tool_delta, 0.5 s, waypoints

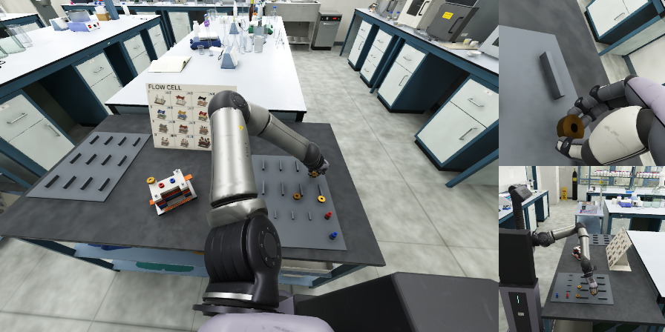R 267 560 444, 0 100 0, 89 0 45, 19, tips 13 24 105, 20 56 106, 5 55 105, -8 35 48. Base. Head -86 49. Camera 605, 0 75 66, 100 0 0

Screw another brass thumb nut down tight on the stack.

R584399472500500478486t502514496i499492498m500494498r500500500 B500499500 E504499
